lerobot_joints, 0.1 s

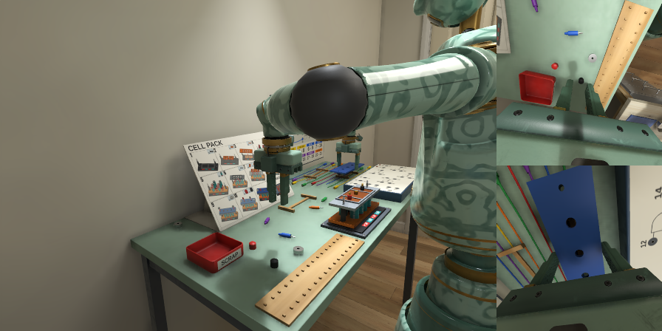R joints 98 65 -121 73 -100 72 -96, 475 -522 52, 0 0 -100, -99 16 0, 80. L joints 87 66 -87 119 117 -105 -10, 415 300 155, 0 0 -100, -99 11 0, 24. Torso joints 329. Base. Camera 99 856 388, 57 -79 -22, -82 -58 -5
{"right_j1.pos": 97.8, "right_j2.pos": 65.5, "right_j3.pos": -120.7, "right_j4.pos": 73.0, "right_j5.pos": -100.0, "right_j6.pos": 72.1, "right_j7.pos": -95.8, "right_grip.pos": 72, "left_j1.pos": 87.3, "left_j2.pos": 65.6, "left_j3.pos": -86.9, "left_j4.pos": 118.7, "left_j5.pos": 116.5, "left_j6.pos": -104.5, "left_j7.pos": -10.1, "left_grip.pos": 22, "t1.pos": 328.9, "forward.pos": 0.0, "left.pos": 0.0, "turn_left.pos": 0.0}

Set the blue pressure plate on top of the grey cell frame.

{"right_j1.pos": 103.2, "right_j2.pos": 68.5, "right_j3.pos": -121.4, "right_j4.pos": 84.0, "right_j5.pos": -105.8, "right_j6.pos": 76.3, "right_j7.pos": -88.5, "right_grip.pos": 63, "left_j1.pos": 87.3, "left_j2.pos": 65.8, "left_j3.pos": -86.9, "left_j4.pos": 118.7, "left_j5.pos": 116.5, "left_j6.pos": -104.5, "left_j7.pos": -10.2, "left_grip.pos": 22, "t1.pos": 329.0, "forward.pos": 0.0, "left.pos": 0.0, "turn_left.pos": 0.0}
